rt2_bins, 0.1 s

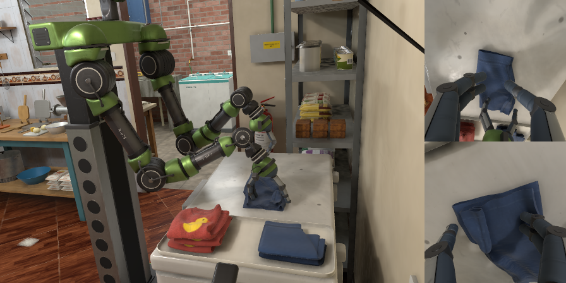R 596 -49 26, 5 3 -100, -98 18 -4, 108, tips 0 -75 145, 12 51 147, -12 50 147. L 546 130 132, 0 -9 -100, 99 10 0, 31, tips 0 24 145, 12 -23 147, -12 -23 147. Base. Camera 791 -1122 598, -32 90 -30, 95 31 -9

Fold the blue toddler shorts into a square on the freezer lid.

0 127 128 132 128 129 132 34 128 128 128 128 128 128 128 128 128 128 128 128 128 128 128 192 128 128 128 128 128 128 128 128 128 128 128 128
